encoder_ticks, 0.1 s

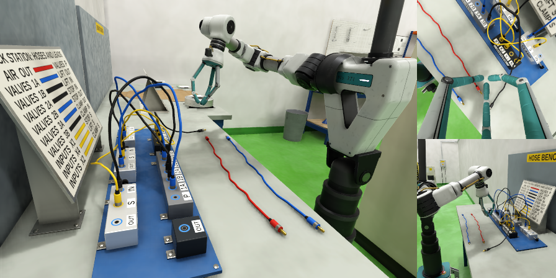R joints 137 86 -109 118 -80 90 -82, 444 -334 178, 28 13 -95, 42 -91 0, 11, tips 0 -14 198, 10 5 197, -10 6 198. Torso joints 279. Base. Camera 682 523 354, -29 -89 -35, -96 29 6
3603,3027,802,3395,1138,3068,1118,11,0,-14,198,10,5,197,-10,6,198,279,0,0,2048

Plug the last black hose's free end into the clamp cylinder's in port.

3571,3052,804,3303,1122,3170,910,24,0,-19,199,16,9,199,-16,9,199,279,0,0,2048
